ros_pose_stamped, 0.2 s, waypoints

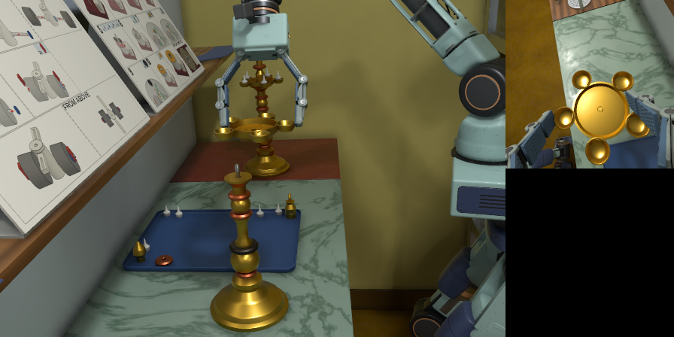R 414 361 382, -11 49 -86, 97 23 1, 114. Base. Camera 110 1185 630, 34 -87 -36, -94 -34 -7
pose: {position: {x: 0.4142, y: 0.3607, z: 0.3816}, orientation: {x: -0.599, y: -0.757, z: -0.164, w: 0.203}}
gripper: {position: 0.1143}
base: {forward: 0.0000, left: 0.0000, turn_left: 0.000}

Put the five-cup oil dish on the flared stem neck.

pose: {position: {x: 0.4310, y: 0.3643, z: 0.3826}, orientation: {x: -0.602, y: -0.755, z: -0.165, w: 0.202}}
gripper: {position: 0.1050}
base: {forward: 0.0001, left: -0.0003, turn_left: 0.000}
